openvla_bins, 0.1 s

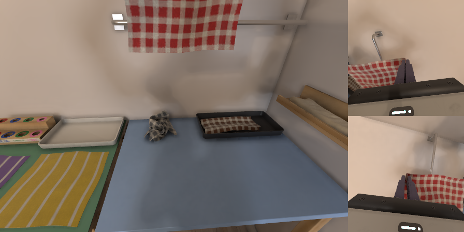R 113 -378 220, 22 -42 88, 1 90 43, 9. L -92 -369 207, 14 -44 89, -1 -90 -44, 2. Base. Head 0 32. Camera 427, 0 -85 -53

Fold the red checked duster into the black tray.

128 128 128 128 128 128 10 128 128 128 128 128 128 0 128 128 128 128 128
